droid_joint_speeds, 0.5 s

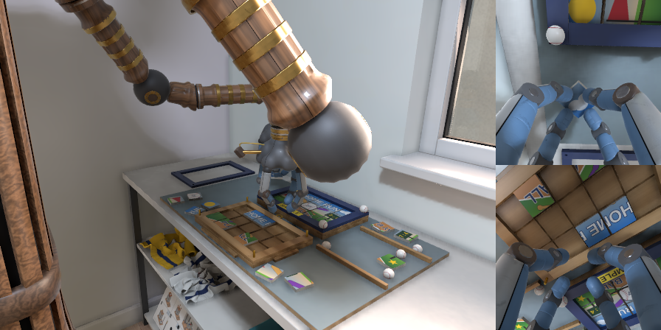R joints 45 38 -99 104 37 -95 49, 530 -47 99, 1 0 -100, 98 20 1, 43, tips 0 -31 179, 31 0 179, 0 31 179, -32 0 179. L joints 30 36 -55 70 28 -91 67, 742 223 74, 1 0 -100, -69 -72 -1, 27, tips 0 22 179, 25 0 180, 0 -24 179, -25 0 179. Torso joints 534. Base. Camera -50 -713 488, 55 78 -31, 82 -58 0

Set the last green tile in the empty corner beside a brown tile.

[0.33, 0.45, -0.19, -0.01, 0.37, 0.29, -1.24, 0.78, 0.000, 0.000, 0.000, 0.000, 0.000, 0.000, 0.000, 0.000, 0.000, 0.000, 0.000, 0.000, 0.13, -0.05, -0.44, 0.51, 0.11, -0.19, -0.97, 0.94, 0.000, -0.008, -0.005, -0.013, 0.000, -0.009, 0.000, 0.013, -0.008, 0.011, 0.000, -0.008, 0.001, 0.000, 0.000, 0.000]
